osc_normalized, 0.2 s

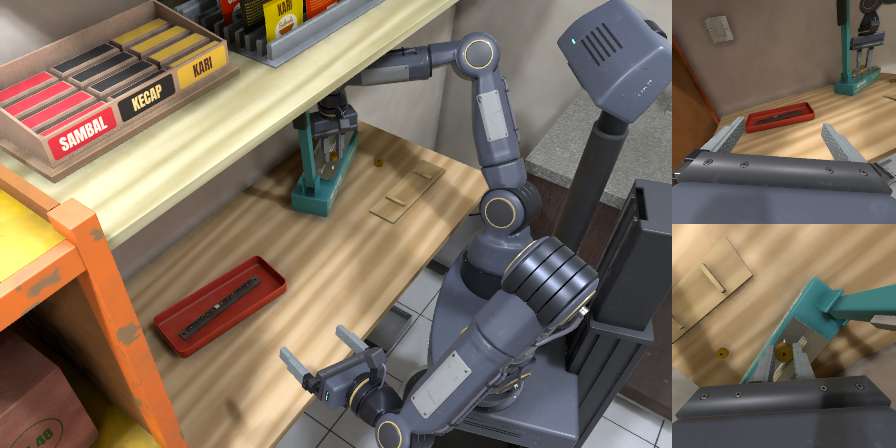R 498 -269 117, 0 0 -100, 78 63 0, 24. L 365 295 153, 81 -58 -13, -59 -76 -27, 110. Base. Camera 176 830 998, 20 -69 -70, -96 -28 0

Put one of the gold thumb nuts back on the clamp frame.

[-0.001, -0.001, -0.031, 0.000, 0.000, 0.000, 0.73, 0.000, 0.000, 0.000, 0.000, 0.000, 0.000, -1.00, 0.000, 0.000, 0.000]
